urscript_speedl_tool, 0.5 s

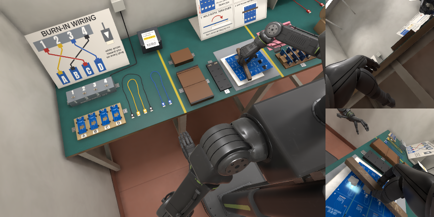R 340 890 642, -2 100 -4, -96 -3 -28, 11, tips 14 27 104, 16 51 105, 7 50 105, -9 36 47, -18 35 42. L 34 993 272, -27 58 77, 20 82 -54, 79, tips 13 6 104, 18 -85 105, 4 -85 105, -10 -86 102, -23 -84 88. Base. Camera 1738, -8 91 41, 100 9 0

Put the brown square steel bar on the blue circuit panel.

speedl(in_tool([0.000, 0.006, 0.024, 0.00, 0.03, 0.06]), a=5) # right
rq_move(255) # right
set_thumb([0.000, 0.000, 0.000]) # right
set_index([0.000, 0.000, 0.000]) # right
set_middle([0.000, 0.000, 0.000]) # right
set_ring([0.000, 0.000, 0.000]) # right
set_little([0.000, 0.000, 0.000]) # right
speedl(in_tool([0.000, 0.000, 0.000, 0.00, 0.00, 0.00]), a=5) # left
rq_move(7) # left
set_thumb([0.000, 0.000, 0.000]) # left
set_index([0.000, 0.000, 0.000]) # left
set_middle([0.000, 0.000, 0.000]) # left
set_ring([0.000, 0.000, 0.000]) # left
set_little([0.000, 0.000, 0.000]) # left
set_base([0.000, 0.000, 0.000])
